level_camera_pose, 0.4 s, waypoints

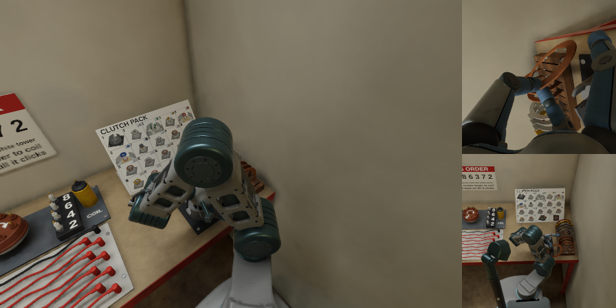R -15 561 472, 68 56 48, -73 43 53, 0, tips 0 -7 156, 97 0 155, 0 7 157, -97 0 155. Base. Camera 1566, 0 64 77, 100 0 0
R496640368568556548427543553000t500500500i500500500m500500500r500500500 B500500500

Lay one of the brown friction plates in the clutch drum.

R483644364570535562438572530000t500532474m500454453
